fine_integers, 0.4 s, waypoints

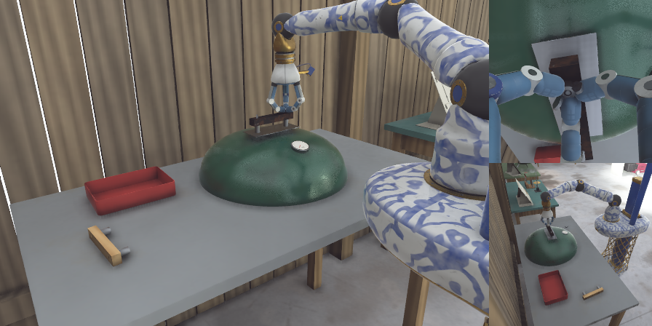R 654 -50 192, -1 -2 -100, -76 65 0, 9, tips 0 -15 132, 8 8 131, -9 6 131. Base. Camera -258 720 481, 78 -52 -36, -56 -82 -3
65351,-4984,19230,13133,-28297,183,897,0,-1479,13208,839,795,13114,-938,595,13135,0,0,0

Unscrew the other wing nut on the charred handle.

65257,-5165,19219,24492,-19356,-30,914,0,-1379,13108,1154,601,13240,-937,470,13142,3,-17,1
